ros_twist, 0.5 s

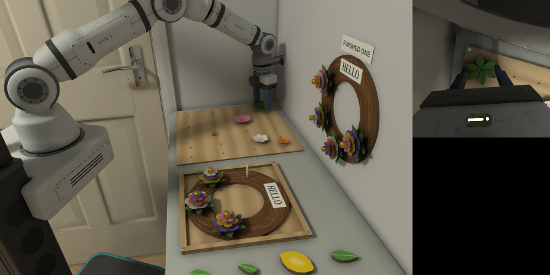R 590 -471 19, 0 0 -100, -70 -71 0, 62. Base. Camera -473 -663 499, 81 33 -50, 33 -94 -8

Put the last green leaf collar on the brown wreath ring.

twist: {linear: {x: 0.001, y: 0.000, z: -0.001}, angular: {x: 0.00, y: 0.00, z: 0.00}}
gripper: {position: 0.055}
cmd_vel: {linear: {x: 0.000, y: 0.000}, angular: {z: 0.000}}
